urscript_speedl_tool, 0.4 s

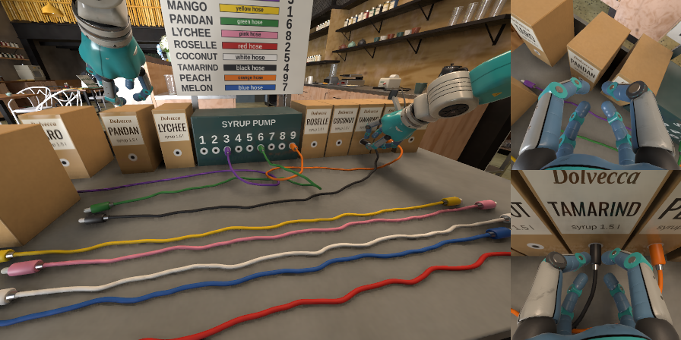R 370 180 555, -13 67 73, 78 52 -34, 28, tips 0 -18 123, 18 0 123, 0 24 123, -24 0 123. L -263 29 400, -42 66 62, 13 -64 76, 25, tips 0 19 123, 19 0 123, 0 -19 123, -20 0 124. Base. Head -20 27. Camera 248, 0 46 89, 100 0 0

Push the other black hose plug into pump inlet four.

speedl(in_tool([-0.005, 0.006, -0.076, 0.00, 0.00, 0.00]), a=5) # right
rq_move(205) # right
set_thumb([0.000, 0.000, 0.000]) # right
set_index([0.000, 0.000, 0.000]) # right
set_middle([0.000, -0.007, 0.001]) # right
set_ring([0.006, 0.000, 0.001]) # right
speedl(in_tool([0.000, 0.000, 0.000, 0.00, 0.00, 0.00]), a=5) # left
rq_move(204) # left
set_thumb([0.000, 0.000, 0.000]) # left
set_index([0.000, 0.000, 0.000]) # left
set_middle([0.000, 0.000, 0.000]) # left
set_ring([0.000, 0.000, 0.000]) # left
set_base([0.000, 0.000, 0.000])
set_head([0.00, 0.00])
